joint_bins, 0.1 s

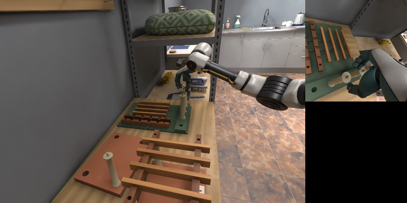R joints 36 57 67 30 -78 29, 462 -711 220, 0 0 -100, 64 -77 0, 44, tips 15 17 124, 24 77 126, 6 77 125, -10 40 66, -22 39 59. Torso joints 353. Base. Camera 441 99 583, 20 -86 -47, -98 -19 -9

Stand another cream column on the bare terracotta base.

127 127 127 126 129 128 117 128 128 128 128 128 128 128 128 128 128 128 128 128 128 128 128 128 128 128
